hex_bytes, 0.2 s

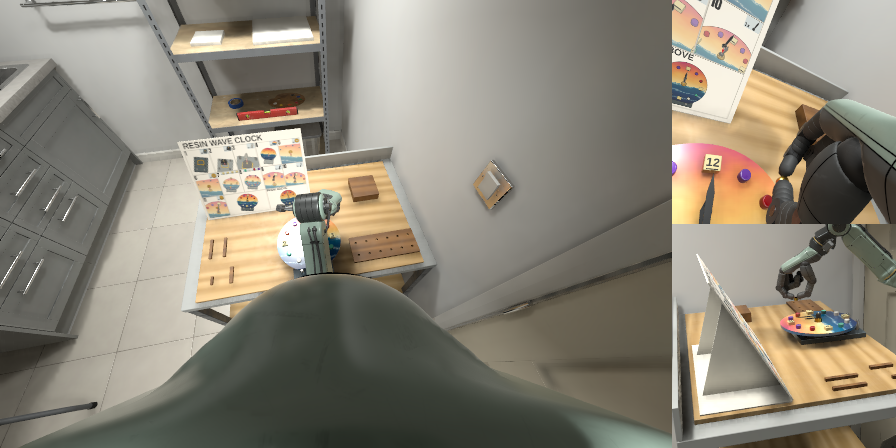R -41 676 451, 1 100 1, 31 -1 95, 0, tips 22 42 129, 25 67 132, 8 54 76, -13 51 67. Base. Camera 788, 0 85 53, 100 0 0

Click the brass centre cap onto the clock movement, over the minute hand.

8E95D680A800800800FEE800800800800800800800800800800800800800800800
